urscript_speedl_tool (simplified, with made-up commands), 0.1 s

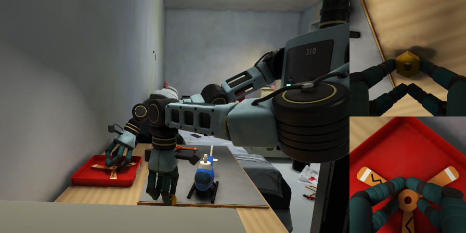R -221 323 749, -41 82 -40, -70 0 72, 0, tips 19 -10 128, 19 5 127, -19 20 131, -19 -20 131. L -22 304 512, 0 100 0, -26 0 -96, 26, tips 18 21 131, 19 -21 131, -19 -6 126, -19 6 126. Base. Camera 1114, 1 18 98, 100 -3 0

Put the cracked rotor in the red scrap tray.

right: speedl(in_tool([-0.003, -0.006, -0.008, 0.00, 0.00, 0.00]), a=5)
right: rq_move(255)
right: set_thumb([0.000, 0.000, 0.000])
right: set_index([0.000, 0.000, 0.000])
right: set_middle([0.000, 0.000, 0.000])
right: set_ring([0.000, 0.000, 0.000])
left: speedl(in_tool([0.000, 0.000, 0.000, 0.00, 0.00, 0.00]), a=5)
left: rq_move(230)
left: set_thumb([0.000, 0.000, 0.000])
left: set_index([0.000, 0.000, 0.000])
left: set_middle([0.000, 0.000, 0.000])
left: set_ring([0.000, 0.000, 0.000])
set_base([0.000, 0.000, 0.00])
